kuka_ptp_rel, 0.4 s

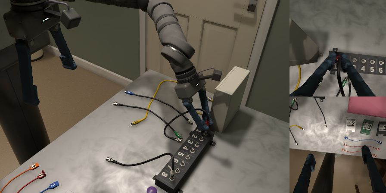R joints 115 37 -90 117 -103 116 -147, 400 -115 339, 0 0 -100, 16 -99 0, 124. L joints 76 40 -90 91 -143 71 -150, 680 192 75, 49 -9 -87, -17 -99 0, 10. Camera 803 -422 660, -38 68 -62, 87 49 0

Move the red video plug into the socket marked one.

L: PTP_REL {A1 0.18, A2 -0.12, A3 -0.06, A4 -0.44, A5 0.70, A6 0.02, A7 -0.72}
L: GRIP(0.2)
